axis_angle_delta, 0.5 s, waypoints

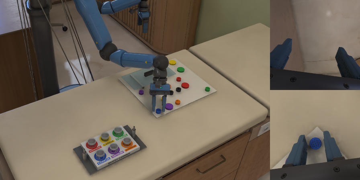R 348 -713 815, -15 -47 -87, -95 30 0, 37. L 530 67 816, 0 0 -100, 0 100 0, 94. Base. Camera -171 -1821 1925, 26 73 -63, 95 -30 4

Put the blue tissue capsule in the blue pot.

right position: 0.0 0.0 0.0; gripper: 2.3
left position: 0.0 0.0 0.0
base: 0.0 0.0 0.0
